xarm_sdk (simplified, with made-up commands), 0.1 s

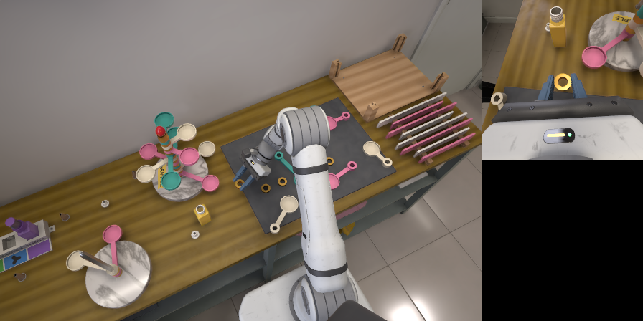R 526 34 96, -12 69 -71, 99 17 0, 32. Base. Camera 33 199 1193, 46 -17 -87, -42 -91 -5
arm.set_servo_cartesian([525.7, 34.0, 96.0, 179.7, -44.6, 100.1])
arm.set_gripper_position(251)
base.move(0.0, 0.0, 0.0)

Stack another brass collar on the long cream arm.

arm.set_servo_cartesian([517.7, 82.5, 131.4, 179.7, -44.9, 100.1])
arm.set_gripper_position(210)
